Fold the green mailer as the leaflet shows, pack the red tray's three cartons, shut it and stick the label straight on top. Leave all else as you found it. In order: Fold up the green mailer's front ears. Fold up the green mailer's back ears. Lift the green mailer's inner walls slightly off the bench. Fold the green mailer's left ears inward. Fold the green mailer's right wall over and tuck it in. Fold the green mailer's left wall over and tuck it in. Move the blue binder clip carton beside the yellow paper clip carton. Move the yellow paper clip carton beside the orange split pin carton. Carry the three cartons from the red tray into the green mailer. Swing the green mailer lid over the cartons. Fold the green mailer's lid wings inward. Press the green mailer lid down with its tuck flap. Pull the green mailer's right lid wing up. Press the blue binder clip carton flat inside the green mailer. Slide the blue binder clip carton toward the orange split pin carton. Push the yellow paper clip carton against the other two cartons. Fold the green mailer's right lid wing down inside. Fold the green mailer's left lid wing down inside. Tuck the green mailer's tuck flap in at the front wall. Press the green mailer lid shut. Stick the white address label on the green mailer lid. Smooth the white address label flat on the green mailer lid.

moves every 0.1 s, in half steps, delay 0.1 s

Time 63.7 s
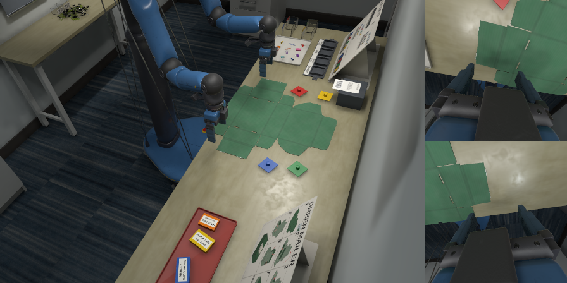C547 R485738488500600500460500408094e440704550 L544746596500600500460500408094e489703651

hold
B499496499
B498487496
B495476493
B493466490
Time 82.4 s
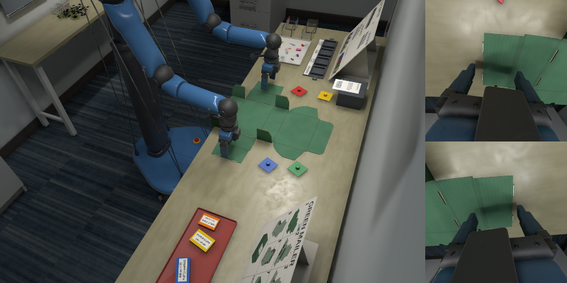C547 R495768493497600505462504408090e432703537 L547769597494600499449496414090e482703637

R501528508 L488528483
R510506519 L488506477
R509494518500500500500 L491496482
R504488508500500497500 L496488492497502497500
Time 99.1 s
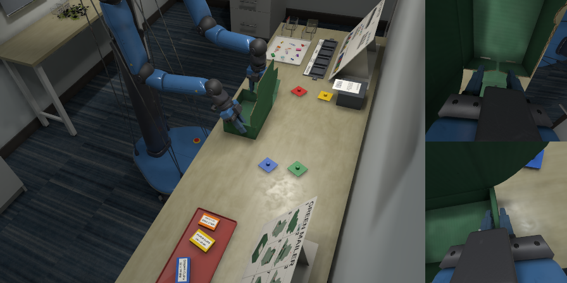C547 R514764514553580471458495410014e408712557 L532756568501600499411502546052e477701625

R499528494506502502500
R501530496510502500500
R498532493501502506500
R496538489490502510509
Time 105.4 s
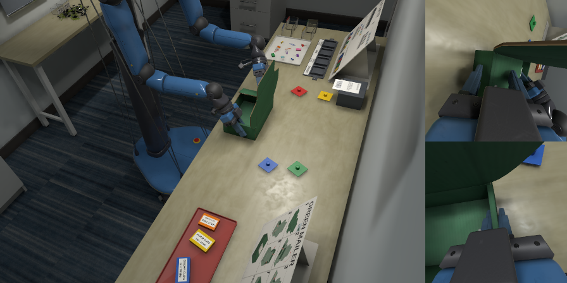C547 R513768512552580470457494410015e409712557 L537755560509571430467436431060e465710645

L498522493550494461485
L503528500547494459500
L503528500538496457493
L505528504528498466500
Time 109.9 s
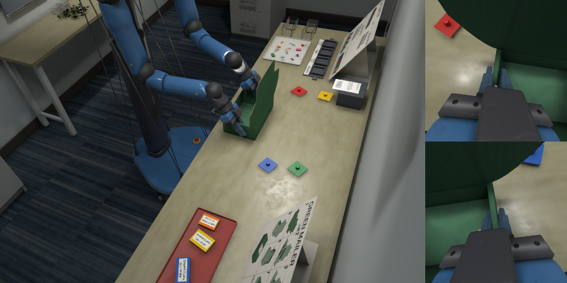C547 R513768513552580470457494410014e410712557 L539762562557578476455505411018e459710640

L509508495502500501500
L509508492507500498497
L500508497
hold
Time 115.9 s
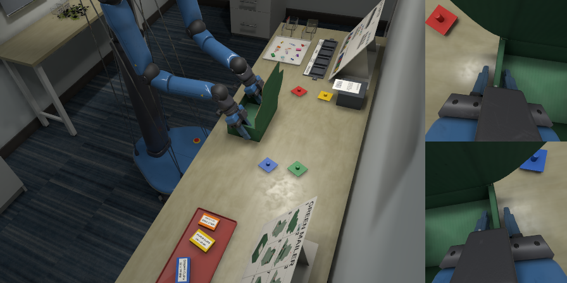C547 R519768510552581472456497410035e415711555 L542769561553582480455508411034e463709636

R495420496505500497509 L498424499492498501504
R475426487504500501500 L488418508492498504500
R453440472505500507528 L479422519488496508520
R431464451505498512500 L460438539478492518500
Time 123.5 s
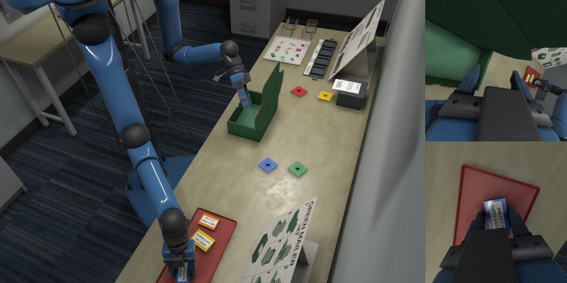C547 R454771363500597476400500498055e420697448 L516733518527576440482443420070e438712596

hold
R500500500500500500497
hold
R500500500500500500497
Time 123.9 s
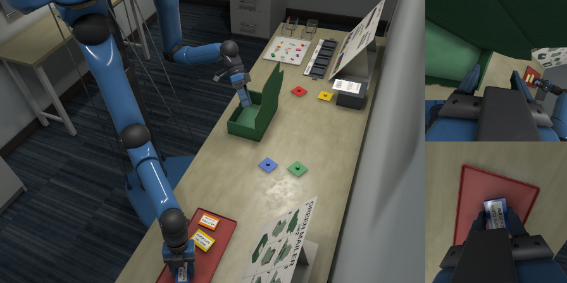C547 R454771363500597476400500498049e420697448 L516733518527576440482443420070e438712596

hold
R499498502500500500497
hold
R500500500500500500497
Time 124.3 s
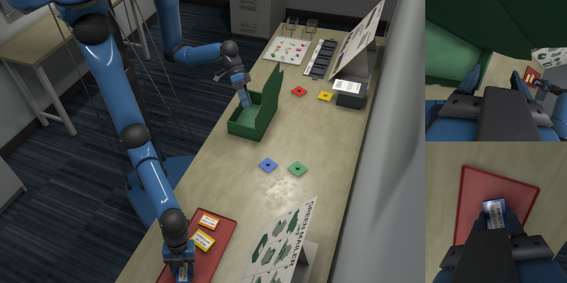C547 R454771363500597476400500498045e420697448 L516733518527576440482443420070e438712596

R500496500
R500476500
R500460500
R500464500
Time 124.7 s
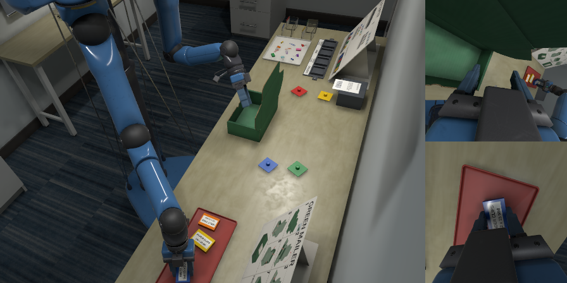C547 R454767363500597476400500499044e419698449 L517733518527576440482443420070e438712596

R499478502
R500490500
R500496500
hold
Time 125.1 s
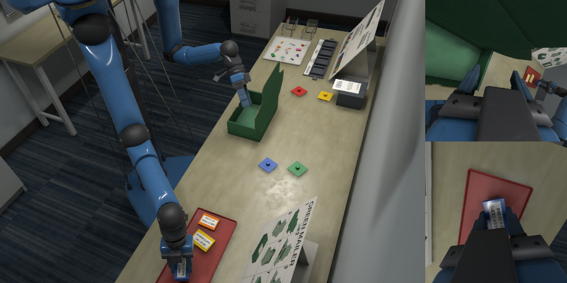C547 R454763363500597476400500498044e419698449 L516733518527576440482443420070e438712596

hold
R520500529500472500500
R537502559500444500500
R542502571500434500500
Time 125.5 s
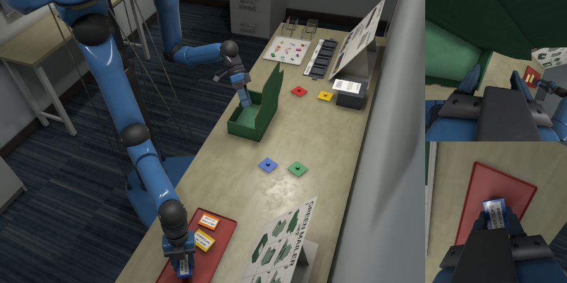C547 R457763368504597476401500484044e419699451 L516733518527576441482443420070e438712596

R543500570500434500500
R542502569500436500500
R540504564500438500500
R532512550501450498500
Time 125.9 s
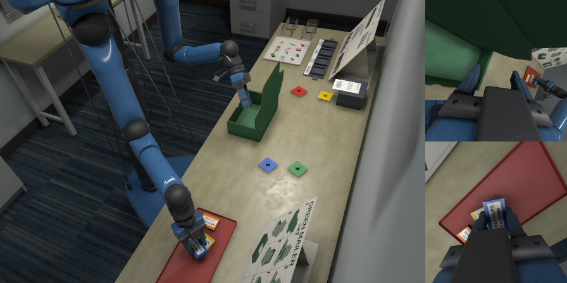C547 R467764385515597481425499434044e416706464 L516733519527576440482443420070e438712596

R522520534501468498529
R509514518500484500500
hold
R500500500
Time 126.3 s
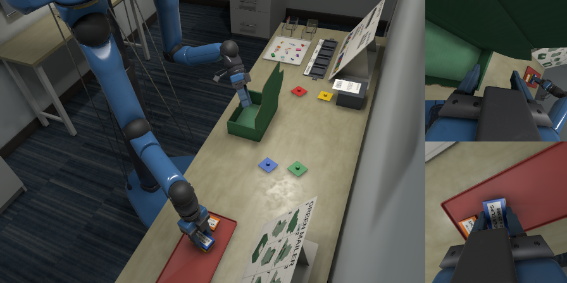C547 R470767390518597484436499423051e416707466 L517733518527576440482443420070e438712596

hold
hold
R500502500
R500514500
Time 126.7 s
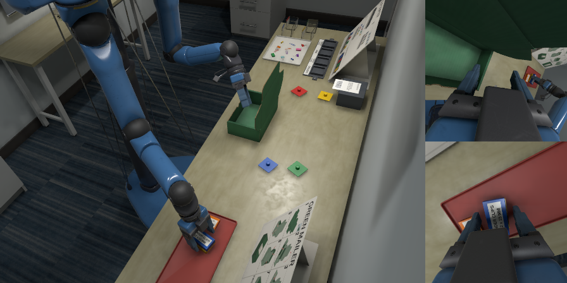C547 R470767389519597484436500423073e416706466 L516733518527576440482443420070e438712596

R500526500500500500497
R500520500
hold
hold
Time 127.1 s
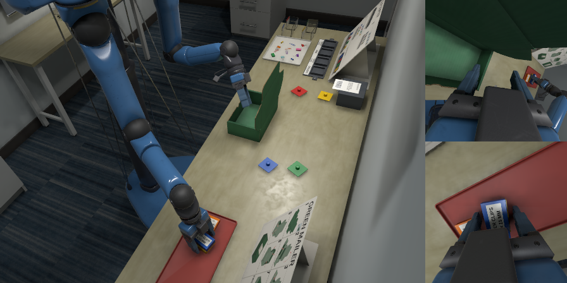C547 R470771389519597484436500423070e416706465 L516733518527576440482443420070e438712596

R499500502500500500497
hold
R500498500500500500497
hold
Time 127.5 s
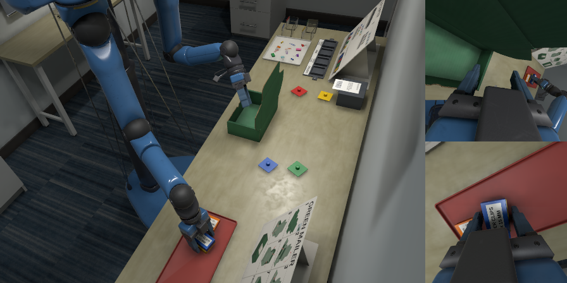C547 R470771390519597484436500423064e416706466 L516733518527576440482443420070e438712596

R500500500500500500497
R500500500
R500500500500500500497
hold
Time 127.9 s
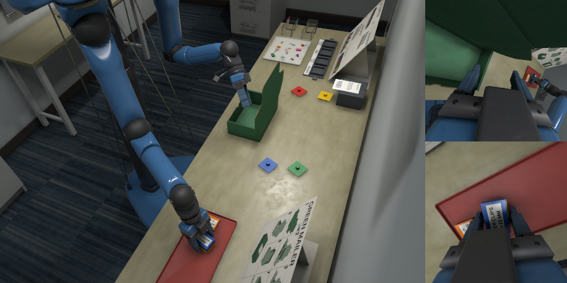C547 R470771390518597484436500423058e416706465 L516733518527576440482443420070e438712596

R500498500500500500497
hold
R500500500500500500497
hold
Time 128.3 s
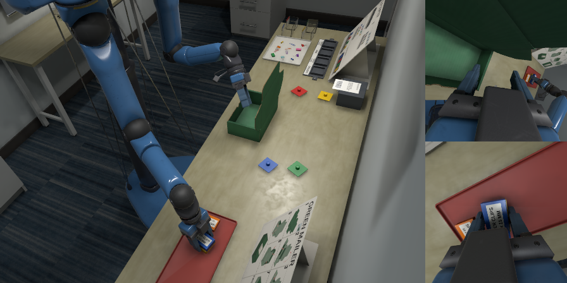C547 R470771389518597484436500423052e416706465 L516733518527576440482443420070e438712596

R499500502500500500497
hold
R500496500
R500478500
R500458500
R500462500
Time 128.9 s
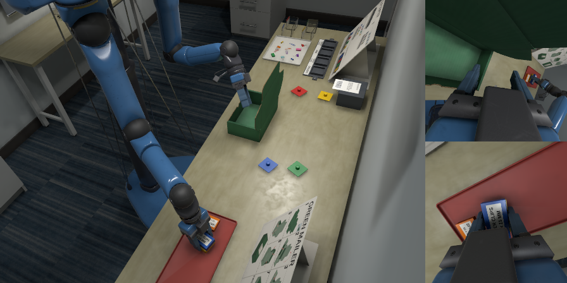C547 R470769390518597484436500423052e416706466 L517733518527576440482443420070e438712596

R500478500
R500490500
hold
hold
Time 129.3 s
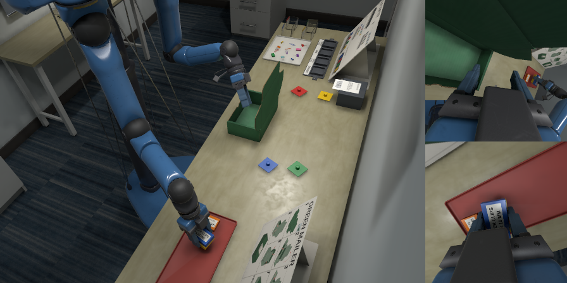C547 R470763390518597484436500423052e416707466 L516733518527576440482443420070e438712596

R488492524500530500500
R476488548500560500500
R470488558500570500500
R470486558500572500500
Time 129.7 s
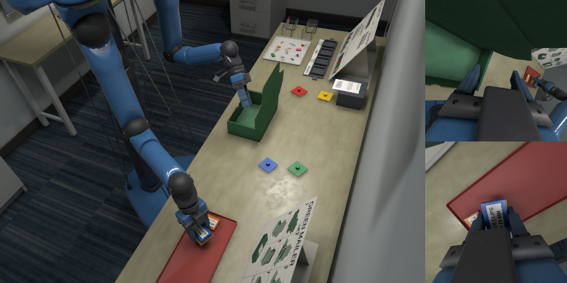C547 R468762395514597481421500439052e413709472 L517733518526576441483443420070e438712596

R468486557500572500500
R470488555500570500500
R471490557500570500500
R471488559500570500500
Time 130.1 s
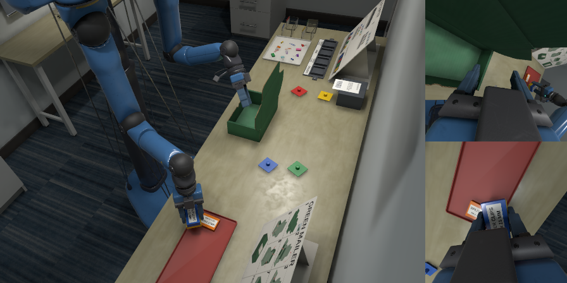C547 R460759409501597475400500496052e406712484 L516733518527576440482443420070e438712596

R471488557500568500500
R473490551501560498500
R483492533501540498500
R493496515500518500500
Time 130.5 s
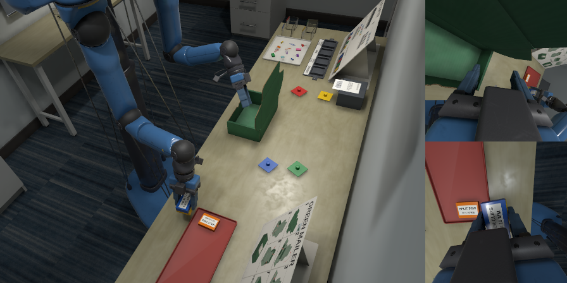C547 R454757420491597477408500539052e403712488 L516733518527576440482443420070e438712596

hold
R500500500502502501500
R500500500
hold
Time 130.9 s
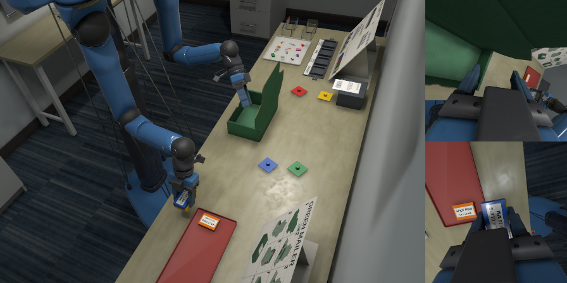C547 R454756422489597478412500547052e403713489 L516733518527576440482443420070e438712596

R505502497
R533512476
R565522453
R578528443
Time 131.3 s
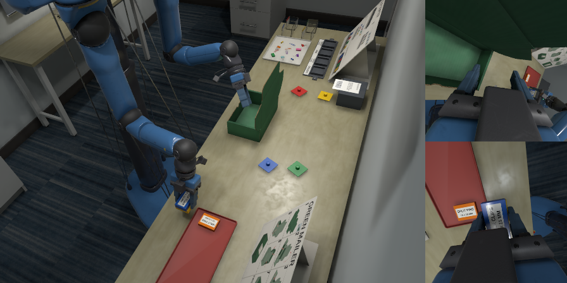C547 R459758418488597479412500547052e410711483 L516733519527576440482443420070e438712596

R576530446
R556532461
R532528477498500499533
R512516492
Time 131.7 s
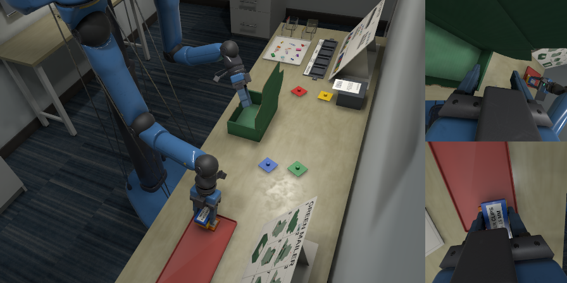C547 R473766408488597479412499547052e421707473 L517733518526576441483443420070e438712596

hold
R500500500
hold
hold
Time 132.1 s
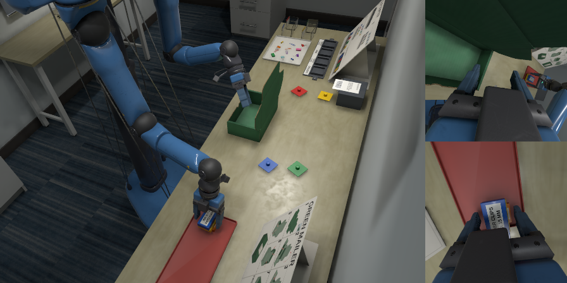C547 R474767407488597478412500547083e421707473 L516733519527576440482443420070e438712596

R499502502
R499514502
R500526500
R500518500
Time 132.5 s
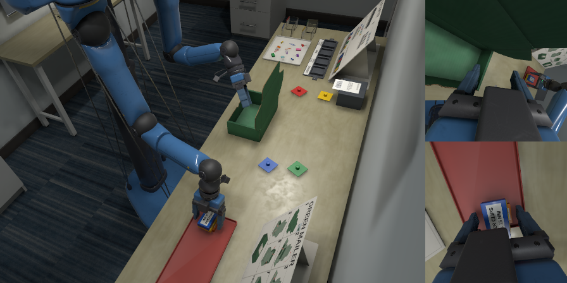C547 R474769407488597478412500547085e421707473 L517733518527576440482443420070e438712596

hold
R500500500
R500500500500500500497
hold
hold
